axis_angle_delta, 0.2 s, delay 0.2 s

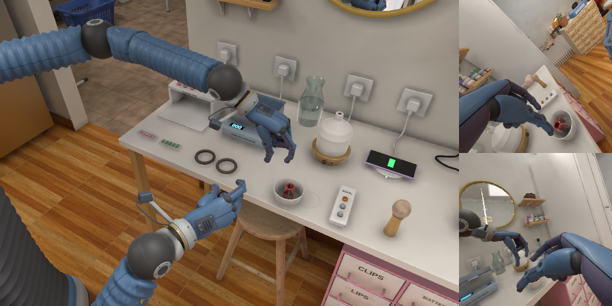R 810 -180 165, 48 82 -30, 84 -35 41, 29, tips 15 10 144, 15 72 142, 6 36 78, -9 32 70. L 966 -100 147, 22 -14 -96, -75 60 -26, 22, tips 17 -14 145, 15 -67 143, 6 -35 76, -9 -32 69. Camera 678 -712 750, 19 72 -66, 97 -25 0

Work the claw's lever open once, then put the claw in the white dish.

right position: 0.0 0.0 0.0; rotation: -0.93 0.35 -0.12 0.1; gripper: 2.8; thumb: -0.1 0.1 0.0; index: 0.0 0.0 0.0; middle: 0.0 0.0 0.0; ring: 0.0 0.0 0.0
left position: -2.4 0.7 1.7; rotation: -0.40 -0.91 -0.04 6.2; gripper: 1.9; thumb: -0.2 -0.2 0.0; index: 0.0 0.1 0.0; middle: 0.0 0.1 0.4; ring: 0.0 0.0 0.1
